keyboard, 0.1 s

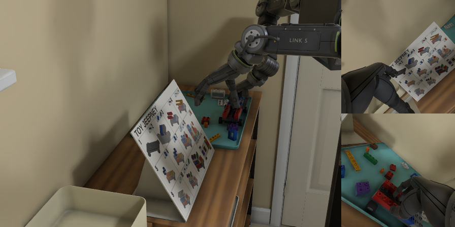R 263 714 1648, -2 100 -2, -94 -2 33, 21, tips 12 22 104, 20 55 105, 1 56 105, -8 36 49, -18 33 44. L 117 451 1064, 0 100 0, 95 0 -32, 81, tips 13 10 103, 18 -89 104, 3 -90 105, -11 -90 102, -24 -88 86. Base. Camera 1570, 0 41 91, 100 1 0

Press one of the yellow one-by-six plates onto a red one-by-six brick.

R> r1 z2 middle 1 -1 0 ring 0 -1 2
